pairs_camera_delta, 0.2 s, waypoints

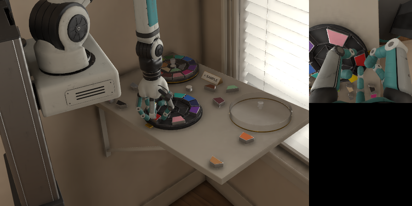R 4 40 1678, 8 85 53, -91 -16 39, 43, tips 0 -29 146, 26 -9 108, 17 23 147, -18 25 147, -25 -9 108. Base. Camera 956, -8 -84 -53

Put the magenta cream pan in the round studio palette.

position x=+0 y=-5 z=-3 rotation rx=+0.0 ry=-0.2 rz=-0.1 grip=-1 thumb thumb_x=+0 thumb_y=-1 thumb_z=+0 index index_x=+0 index_y=+0 index_z=+1 middle middle_x=+0 middle_y=+0 middle_z=+0 ring ring_x=+0 ring_y=+0 ring_z=+0 little little_x=+0 little_y=+0 little_z=+1 | base forward=+0 left=+0 turn_left=+0.0
